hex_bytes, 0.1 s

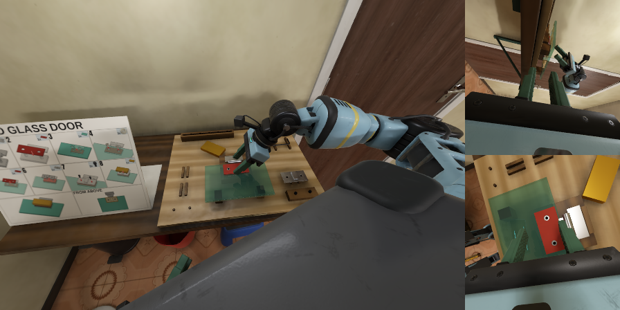R 16 401 326, -54 84 -1, -2 0 100, 54. L -122 479 63, 40 0 92, -1 -100 0, 24. Base. Head -27 48. Camera 1365, 0 74 67, 100 0 0

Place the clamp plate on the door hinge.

80080080080080080081E800800800800800800C8881F8A97A0800800
